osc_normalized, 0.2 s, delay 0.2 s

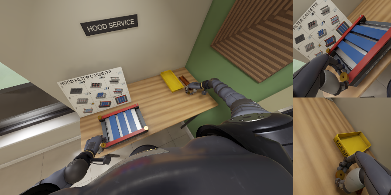R 477 -541 20, 0 0 -100, 83 56 0, 19, tips 15 28 124, 24 62 125, 6 64 125, -10 43 56, -22 42 51. L 259 203 101, 0 0 -100, -98 18 0, 20, tips 15 -29 125, 24 -63 126, 6 -64 125, -10 -42 56, -22 -42 51. Base. Head -18 58. Camera 116 -22 745, 50 -16 -85, -31 -95 0

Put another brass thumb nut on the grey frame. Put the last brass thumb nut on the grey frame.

[-0.003, 0.107, 0.050, -0.001, -0.001, 0.132, 0.90, 0.000, 0.000, 0.000, 0.000, 0.000, 0.000, 0.000, 0.000, 0.000, 0.000, 0.000, 0.000, 0.000, 0.000, 0.000, 0.002, 0.002, -0.004, 0.000, 0.000, 0.000, 0.89, 0.000, 0.000, 0.000, 0.000, 0.000, 0.000, 0.000, 0.000, 0.000, 0.000, 0.000, 0.000, 0.000, 0.000, 0.000, 0.000, 0.000, 0.000, 0.000, 0.000]
